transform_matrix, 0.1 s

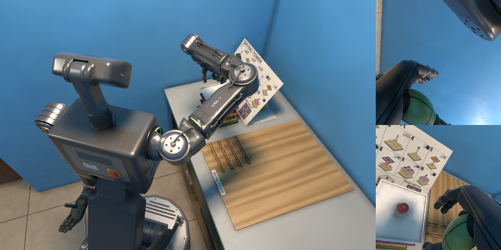R 519 -237 1105, 0 0 -100, 29 -96 0, 61, tips 15 9 124, 24 84 126, 6 84 125, -10 40 66, -21 39 59. L -144 285 701, -64 16 75, 77 15 62, 96, tips 15 12 123, 21 -106 124, 4 -106 125, -13 -107 122, -28 -104 102. Base. Camera -364 -386 1854, 61 19 -77, 29 -96 -1
right matrix: 0.958 0.286 0.001 0.519 0.286 -0.958 -0.001 -0.237 0.000 0.001 -1.000 1.105; gripper: 0.061; thumb: 0.015 0.009 0.124; index: 0.024 0.084 0.126; middle: 0.006 0.084 0.125; ring: -0.010 0.040 0.066; little: -0.021 0.039 0.059
left matrix: 0.014 0.768 -0.641 -0.144 -0.976 0.151 0.159 0.285 0.218 0.623 0.751 0.701; gripper: 0.096; thumb: 0.015 0.012 0.123; index: 0.021 -0.106 0.124; middle: 0.004 -0.106 0.125; ring: -0.013 -0.107 0.122; little: -0.028 -0.104 0.102
base: 0.000 0.000 0.000

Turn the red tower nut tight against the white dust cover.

done
